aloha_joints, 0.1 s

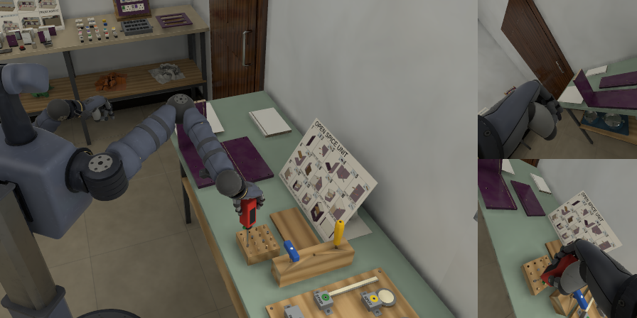R joints 98 10 101 125 -57 -95 -122, 301 -542 1084, 0 -1 -100, 97 -25 0, 27, tips 15 25 124, 23 62 124, 1 74 126, -13 71 121, -29 65 109. L joints 39 22 -40 136 10 -92 47, 498 51 1183, 43 -22 -88, -87 14 -47, 0, tips 21 -44 80, 17 -48 124, 6 -43 74, -10 -40 66, -22 -39 60. Torso joints 818. Base. Camera -646 -841 2086, 74 25 -63, 32 -95 1
[0.673, 0.387, -0.698, 2.377, 0.168, -1.605, 0.822, 0.00, 0.021, -0.044, 0.080, 0.017, -0.048, 0.124, 0.006, -0.043, 0.074, -0.010, -0.040, 0.066, -0.022, -0.039, 0.060, 1.702, 0.170, 1.765, 2.179, -0.997, -1.657, -2.133, 0.28, 0.015, 0.025, 0.124, 0.023, 0.062, 0.124, 0.001, 0.074, 0.126, -0.013, 0.071, 0.121, -0.029, 0.065, 0.109, 0.818, 0.000, 0.000, 0.000]

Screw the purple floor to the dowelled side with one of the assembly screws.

[0.674, 0.386, -0.699, 2.376, 0.168, -1.606, 0.822, 0.00, 0.021, -0.044, 0.080, 0.017, -0.049, 0.125, 0.006, -0.043, 0.074, -0.010, -0.040, 0.067, -0.022, -0.039, 0.060, 1.705, 0.173, 1.757, 2.174, -1.007, -1.660, -2.127, 0.13, 0.018, 0.069, 0.103, 0.020, 0.045, 0.117, 0.005, 0.049, 0.115, -0.011, 0.061, 0.118, -0.027, 0.066, 0.109, 0.817, 0.000, 0.000, 0.000]
